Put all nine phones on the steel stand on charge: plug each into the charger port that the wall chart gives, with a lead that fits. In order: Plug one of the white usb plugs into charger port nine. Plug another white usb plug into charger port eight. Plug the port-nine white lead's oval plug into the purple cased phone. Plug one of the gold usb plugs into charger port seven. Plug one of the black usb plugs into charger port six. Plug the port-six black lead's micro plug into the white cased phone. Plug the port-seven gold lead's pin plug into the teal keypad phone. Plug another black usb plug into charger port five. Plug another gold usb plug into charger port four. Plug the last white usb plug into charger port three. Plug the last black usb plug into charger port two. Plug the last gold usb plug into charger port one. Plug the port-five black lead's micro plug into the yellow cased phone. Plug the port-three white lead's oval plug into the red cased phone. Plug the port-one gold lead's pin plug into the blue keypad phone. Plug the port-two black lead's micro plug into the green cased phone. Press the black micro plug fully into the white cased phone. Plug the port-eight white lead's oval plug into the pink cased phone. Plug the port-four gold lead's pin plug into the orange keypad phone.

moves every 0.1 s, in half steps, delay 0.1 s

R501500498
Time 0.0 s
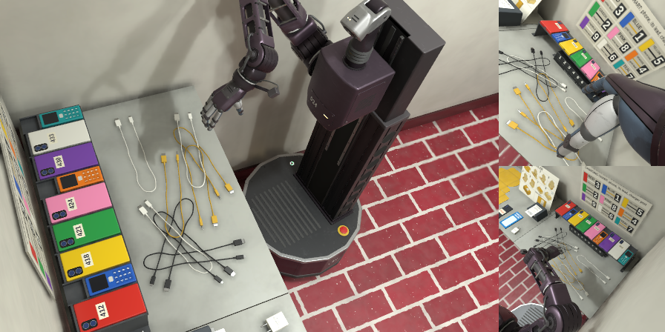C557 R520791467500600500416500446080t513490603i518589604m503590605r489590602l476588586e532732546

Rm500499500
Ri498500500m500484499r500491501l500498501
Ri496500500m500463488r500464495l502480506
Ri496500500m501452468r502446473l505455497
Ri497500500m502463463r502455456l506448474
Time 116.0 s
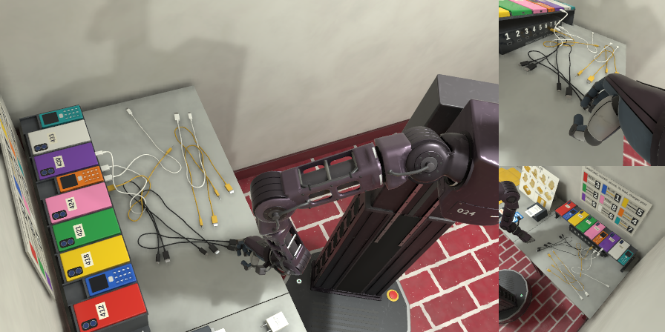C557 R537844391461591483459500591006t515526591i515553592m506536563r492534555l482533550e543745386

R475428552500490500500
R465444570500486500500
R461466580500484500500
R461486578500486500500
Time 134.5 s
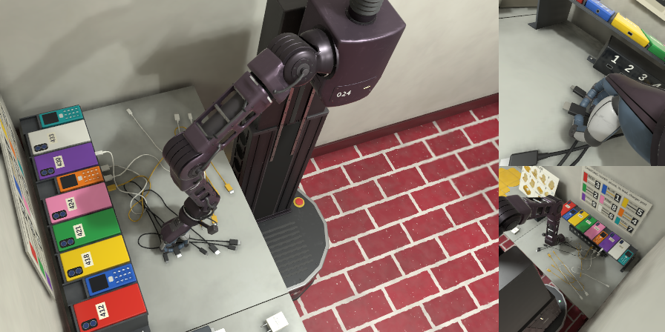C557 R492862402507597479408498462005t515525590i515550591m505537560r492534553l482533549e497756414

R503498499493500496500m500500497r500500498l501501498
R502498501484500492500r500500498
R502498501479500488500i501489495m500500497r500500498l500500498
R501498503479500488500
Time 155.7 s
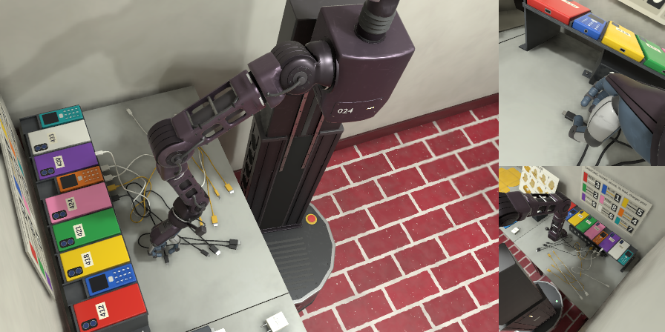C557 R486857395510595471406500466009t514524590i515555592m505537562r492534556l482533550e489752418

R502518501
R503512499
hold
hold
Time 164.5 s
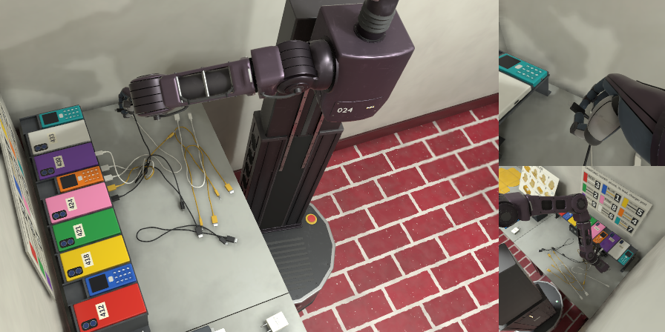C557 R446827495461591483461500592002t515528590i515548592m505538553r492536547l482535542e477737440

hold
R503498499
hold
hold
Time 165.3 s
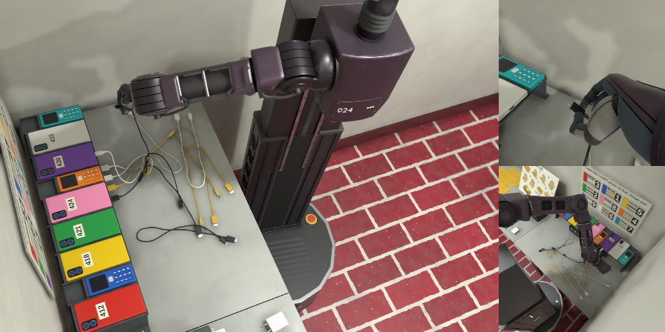C557 R445827497461591483461500592002t516528590i515548592m505538553r492536547l482535542e477738441

hold
hold
hold
R503500499
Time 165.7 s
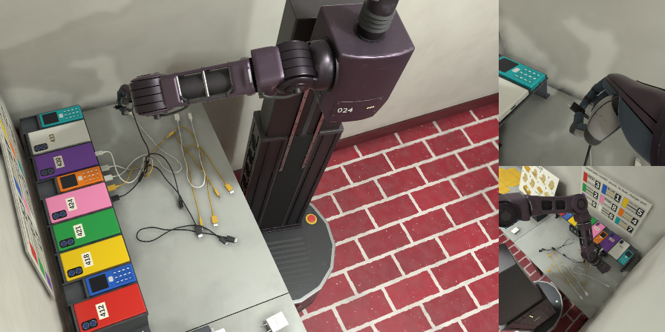C557 R445827496461591483461500592002t516528590i515548592m505538553r492536547l482535542e477737440

R503508499e502516494
R503524499e502532494
R503538499e501542498
R501542498e499544502
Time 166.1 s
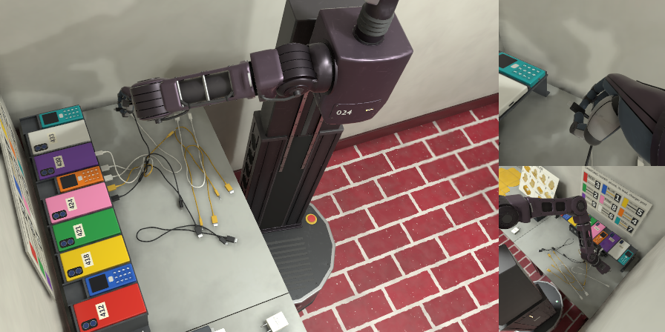C557 R445830496461591483461500592002t516528590i515548592m505538553r492536547l482535542e477741440

R501538498e500540500
R503524499e500528500
hold
hold
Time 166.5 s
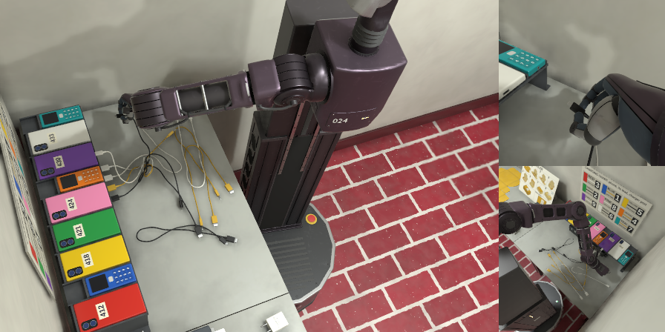C557 R445837496461591483461500592002t516528590i515548592m505538553r492536547l482535542e477748440

hold
hold
hold
hold
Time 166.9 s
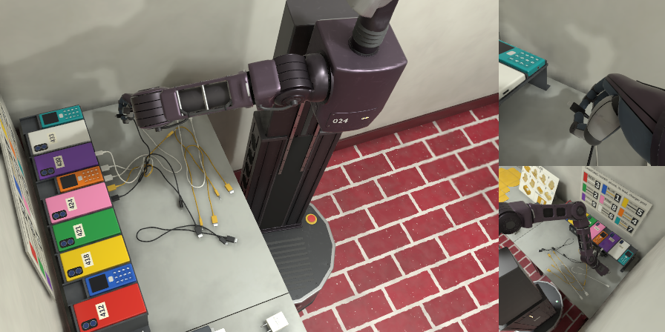C557 R445837496461591483461500592002t516528590i515548592m505538553r492536547l482535542e477749440

hold
hold
hold
hold
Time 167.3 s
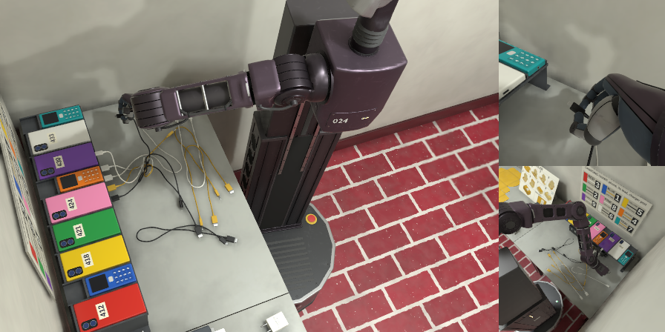C557 R445837496461591483461500592002t516528590i515548592m505538553r492536547l482535542e477749440

hold
hold
hold
hold
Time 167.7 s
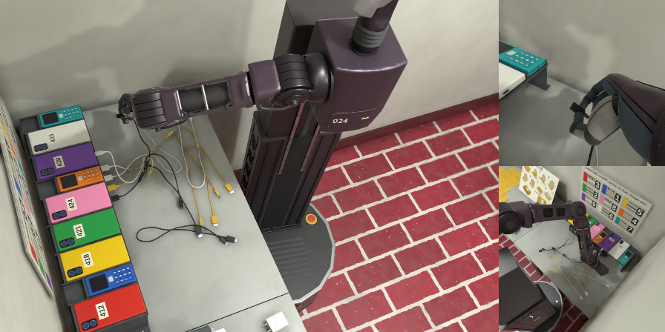C557 R445837496461591483461500592002t516528590i515548592m505538553r492536547l482535542e477749440

hold
hold
R492500488502498494500
R483500478507498488500
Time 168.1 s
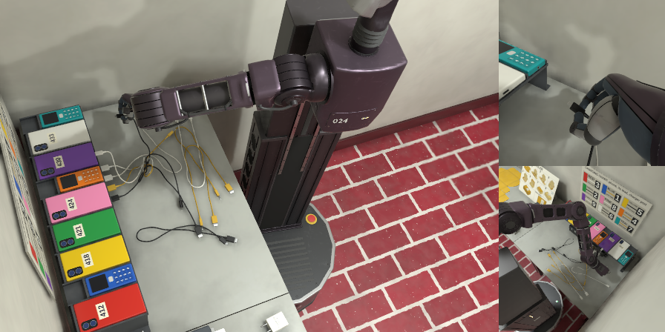C557 R445837496462591483461500592002t516528590i515548592m505538553r492536547l482535542e477749440

R472500469510496480500
R465500464512496477500
R459500463515496476500
R456498466515496476500
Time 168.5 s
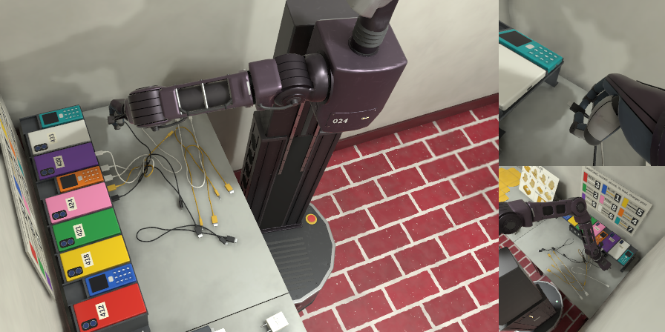C557 R439838490475596489458499591002t516528590i515548592m505538553r492536547l482535542e476744437

R460498470510498482500
R466498477505498489500
R477498484t499506497i501494496
R484498491t499505498i501494497
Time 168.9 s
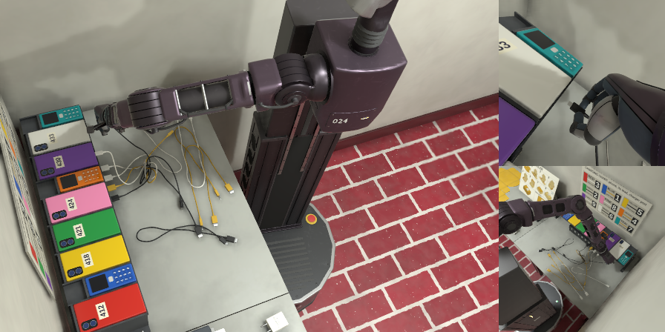C557 R431838485487599495457499590002t516528590i515548592m505538553r492536547l482535542e476743435

R493498495
hold
hold
R501500498502506501500
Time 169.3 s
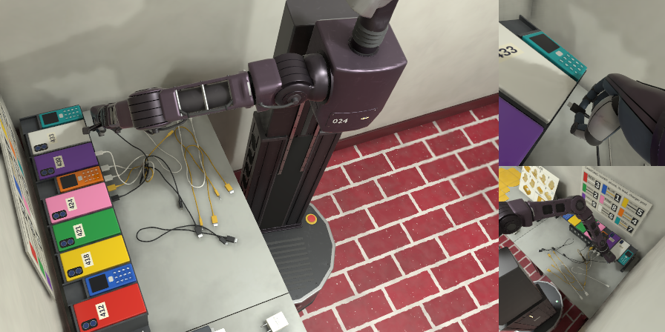C557 R429838484487599495456499590002t514528590i515548592m505538553r492536547l482535542e476744435

R497500497502510501500
R496498494
R496496494
R496498494
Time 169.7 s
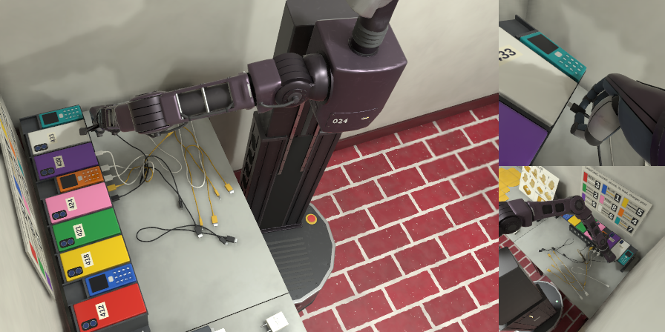C557 R428838484486599496460498592002t514528590i515548592m505538553r492536547l482535542e477745434

R497498497
R497498497
R497498497
hold
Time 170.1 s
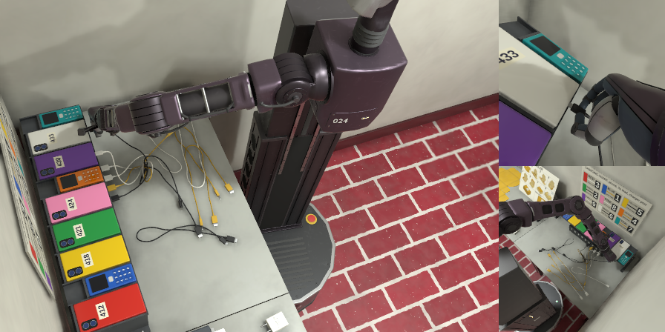C557 R427838483486599496460498592002t514528590i515548592m505538553r492536547l482535542e477745434

Rt502507497i502493496
Rt502508496i502492495
Rt503509496i502491495
Rt502510496i501490494
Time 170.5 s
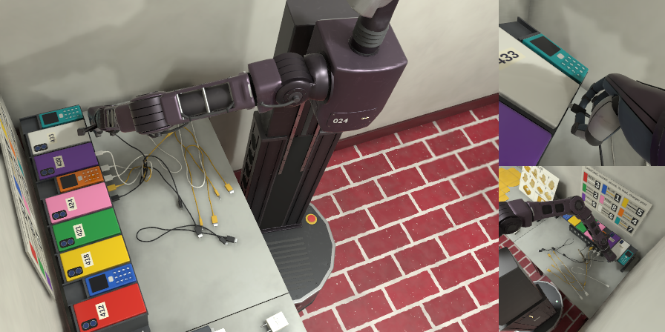C557 R427838484486599496461498592001t514529590i517548592m505538553r492536547l482535542e477746434

R500498496500502500500t503513494i502487492
R498498495t503517490i502483488
R496498494500504500500t504518490
R494498493500504500500t504519489i504483488
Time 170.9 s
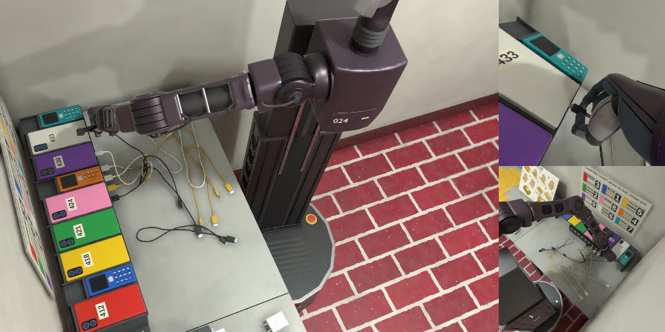C557 R427838483487599496462498592001t513529590i516547591m505538553r492536547l482535542e477746434

R492500492499504502500
Rt506518489
R495500491500502500500
R495498491
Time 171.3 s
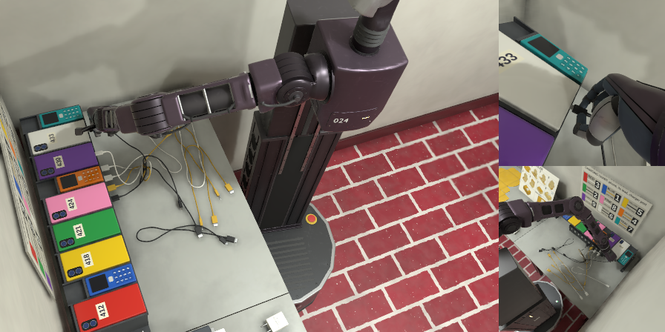C557 R427838483486599497464498593000t512530590i516547591m505538553r492536547l482535542e477747433

hold
R494498493
hold
R496498494499498502500t506517490i503484490
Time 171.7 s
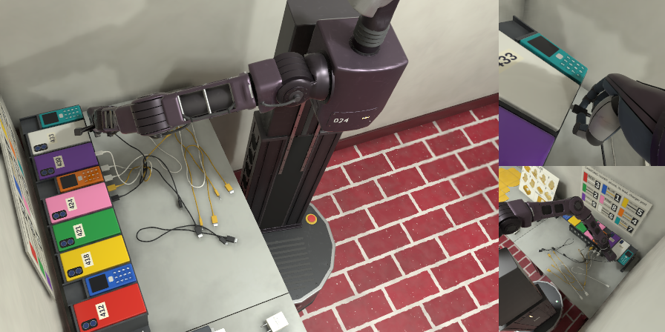C557 R427838483487599497465498594000t512530590i516547591m505538553r492536547l482535542e477747433

R501498498499494502500t506516491i503486491
R506498502502492501500t506515492i503486492
R510500502502494501500t506514492i503487492
R514500504i503488493
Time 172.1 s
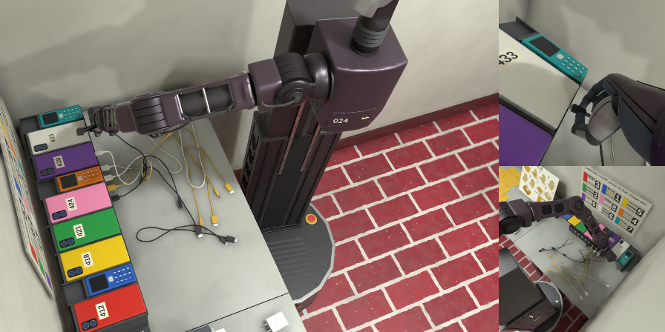C557 R427838484486599497461498592001t514529590i516547591m505538553r492536547l482535542e477746434

R517498505t503511494i502490495
R516496504t501507497i501494498
R510498502t500506498i501495498
R504498500
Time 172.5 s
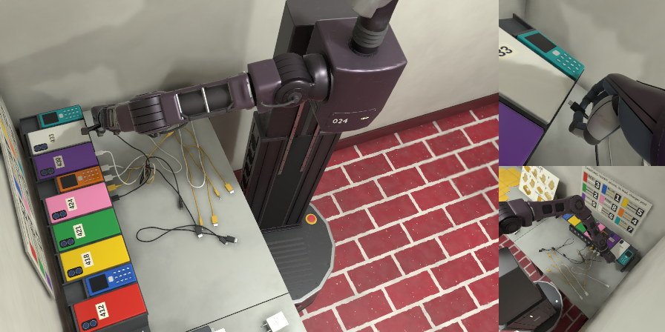C557 R430838485486599496461498592001t517529590i515548592m505538553r492536547l482535542e477745433

hold
hold
R503498499501494498500
R501498498503490497500
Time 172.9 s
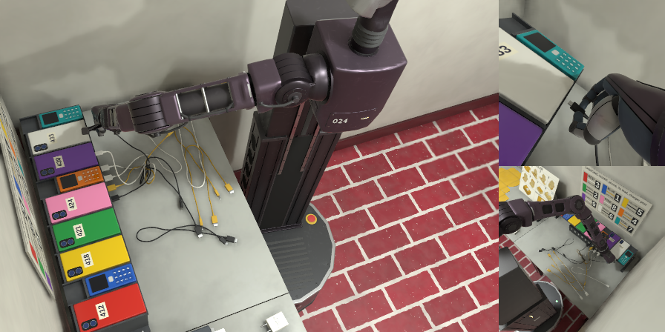C557 R430838485486599496460498592001t517529591i515548592m505538553r492536547l482535542e477745434

R502498496505488498500
R502498496505488498500
R502498496504490500500
R501498498503492499500
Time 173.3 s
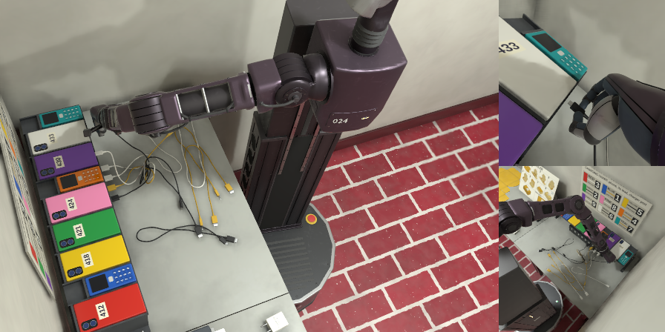C557 R429838485489599499453496588001t517529591i515548592m505538553r492536547l482535542e477745433

R503498499
hold
hold
hold
R500496496502500501500
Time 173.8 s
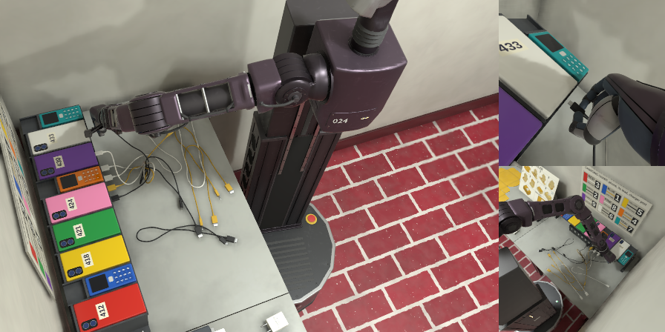C557 R429838485489599499450495587001t517529591i515548592m505538553r492536547l482535542e477745433

R499496493
R497496492
R496498494
R495498496
